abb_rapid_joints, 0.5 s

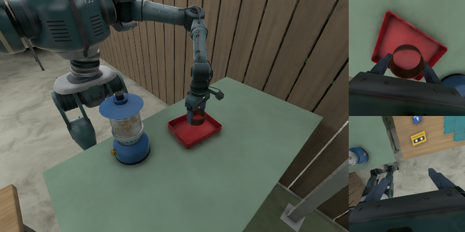R joints 154 -12 118 104 30 75 114, 323 -446 453, 0 0 -100, 0 -100 0, 110. L joints 82 46 -107 88 85 -68 51, 491 266 88, 0 1 -100, 14 -99 -1, 80. Torso joints 434. Base. Camera 857 -179 570, -58 50 -65, 65 76 0
T_ROB_R: MoveAbsJ [153.7,-12.2,118.4,103.8,29.7,75.5,113.8], vmax, fine, tool0;
T_ROB_R: g_MoveTo 110.0;
T_ROB_L: MoveAbsJ [82.1,46.2,-106.5,87.6,84.9,-67.9,51.4], vmax, fine, tool0;
T_ROB_L: g_MoveTo 79.9;
Set_torso [434.0];
Set_base [0.0,0.0,0.0];

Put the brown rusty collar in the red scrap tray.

T_ROB_L: MoveAbsJ [79.9,45.0,-106.5,86.2,84.0,-66.1,51.6], vmax, fine, tool0;
T_ROB_L: g_MoveTo 72.1;
